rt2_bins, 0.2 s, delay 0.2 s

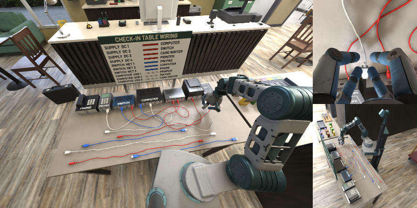R 558 -57 74, 19 4 -98, 53 84 13, 30, tips 0 -28 158, 28 0 157, 0 21 159, -21 0 159. Base. Head 16 54. Camera 10 183 721, 57 16 -81, 28 -96 0

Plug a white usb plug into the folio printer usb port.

0 141 136 119 129 127 137 231 128 128 128 128 128 128 128 128 128 128 128 128 128 128 128 128 128
